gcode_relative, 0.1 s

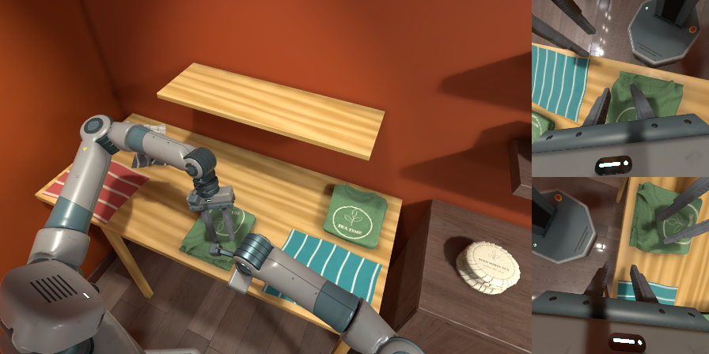R 431 -41 111, 8 29 -95, 93 33 18, 46. L 485 94 110, -10 -35 -93, -64 74 -21, 46. Base. Camera 163 -362 983, 51 45 -74, 67 -74 2

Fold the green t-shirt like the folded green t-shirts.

T1 G91 G1 X-2.6 Y12.1 Z0.2 A-0.2 B1.0 C-3.0 S46.3
T2 G91 G1 X3.8 Y0.1 Z-0.3 A-0.1 B1.0 C-0.9 S45.8
